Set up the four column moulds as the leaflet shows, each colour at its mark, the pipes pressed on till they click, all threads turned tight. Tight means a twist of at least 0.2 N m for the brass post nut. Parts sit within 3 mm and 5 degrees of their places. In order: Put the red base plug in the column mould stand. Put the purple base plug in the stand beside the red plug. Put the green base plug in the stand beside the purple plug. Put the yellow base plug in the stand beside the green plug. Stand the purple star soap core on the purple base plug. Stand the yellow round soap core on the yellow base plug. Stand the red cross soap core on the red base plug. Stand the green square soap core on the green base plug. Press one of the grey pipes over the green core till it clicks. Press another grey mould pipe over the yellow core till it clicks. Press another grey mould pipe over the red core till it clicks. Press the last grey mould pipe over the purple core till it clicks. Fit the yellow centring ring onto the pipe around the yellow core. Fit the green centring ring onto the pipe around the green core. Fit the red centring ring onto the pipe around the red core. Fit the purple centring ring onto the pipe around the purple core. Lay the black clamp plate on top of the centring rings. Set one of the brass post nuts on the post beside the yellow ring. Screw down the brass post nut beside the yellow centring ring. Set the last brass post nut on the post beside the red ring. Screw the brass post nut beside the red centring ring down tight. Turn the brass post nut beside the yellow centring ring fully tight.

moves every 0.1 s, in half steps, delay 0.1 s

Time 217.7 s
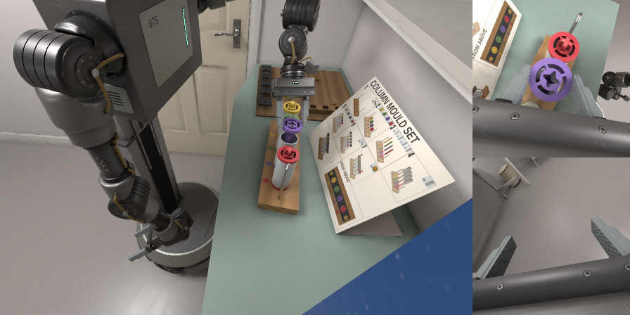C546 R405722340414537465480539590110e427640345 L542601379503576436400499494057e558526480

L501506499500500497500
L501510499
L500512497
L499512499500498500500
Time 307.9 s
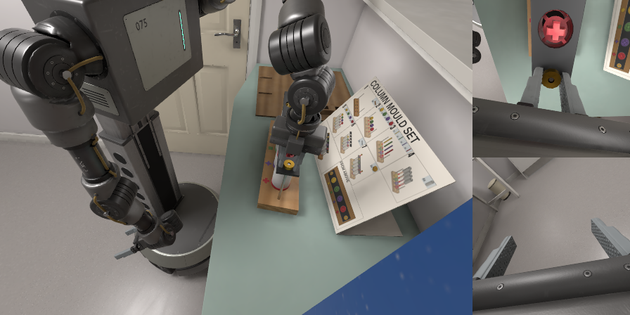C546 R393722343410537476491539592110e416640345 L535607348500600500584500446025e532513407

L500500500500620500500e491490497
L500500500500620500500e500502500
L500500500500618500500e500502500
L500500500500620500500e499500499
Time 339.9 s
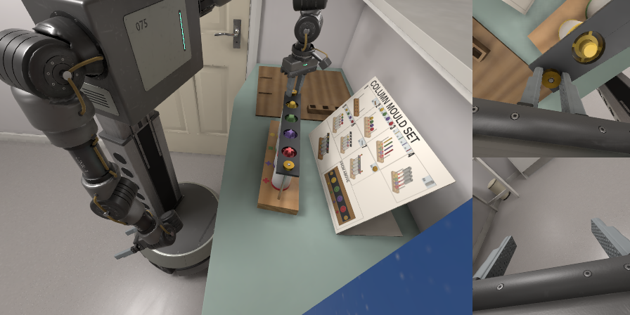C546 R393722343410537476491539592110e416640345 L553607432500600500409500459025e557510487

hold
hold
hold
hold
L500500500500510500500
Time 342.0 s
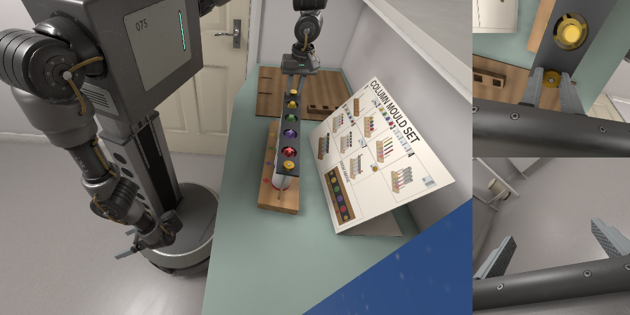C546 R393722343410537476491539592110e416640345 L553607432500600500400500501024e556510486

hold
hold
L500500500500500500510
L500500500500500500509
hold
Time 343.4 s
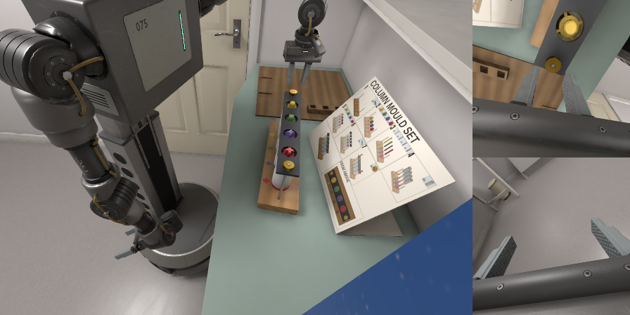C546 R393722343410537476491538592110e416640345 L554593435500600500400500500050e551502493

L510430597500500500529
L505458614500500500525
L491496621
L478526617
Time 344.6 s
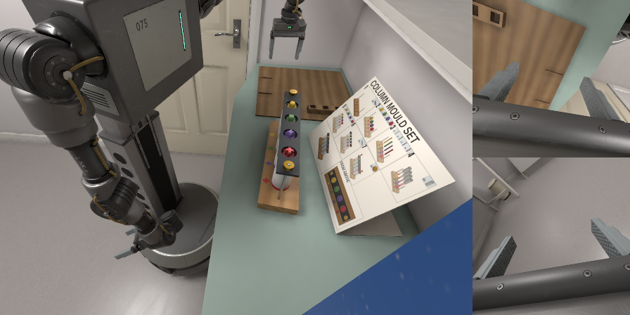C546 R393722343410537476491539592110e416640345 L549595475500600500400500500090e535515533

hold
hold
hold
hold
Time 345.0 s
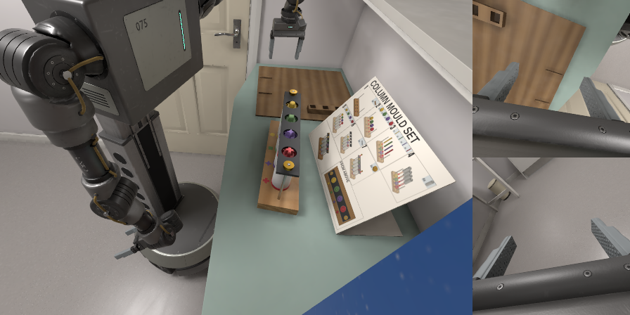C546 R393722343410537476491539592110e416640345 L549595475500600500400500500090e535515533

hold
hold
hold
hold
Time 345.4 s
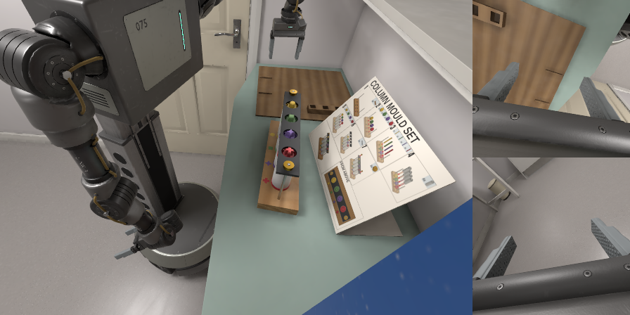C546 R393722343410537476491539592110e416640345 L549595475500600500400500500090e535515533

L500500500
done
